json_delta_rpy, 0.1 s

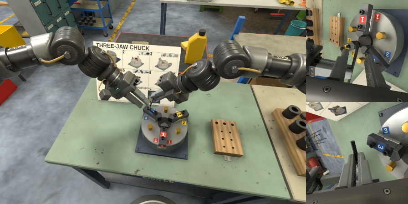R 505 -11 202, 21 67 -71, -20 -68 -71, 6. L 462 35 218, -21 -68 -71, 21 67 -71, 30. Base. Camera 126 0 648, 62 0 -78, -1 -100 0

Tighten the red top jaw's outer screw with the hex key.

{"right": {"grip": 0.00}}
